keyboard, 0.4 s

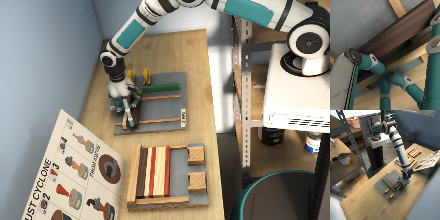R -291 946 1112, 0 100 0, -100 0 3, 12, tips 0 -14 133, 105 -34 136, 8 12 133, -8 12 133, -107 -35 135. Base. Camera 985, -9 66 75, 99 14 0

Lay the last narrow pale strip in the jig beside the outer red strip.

> d5 r30 s7 x12 index -1 0 1 little 1 1 1
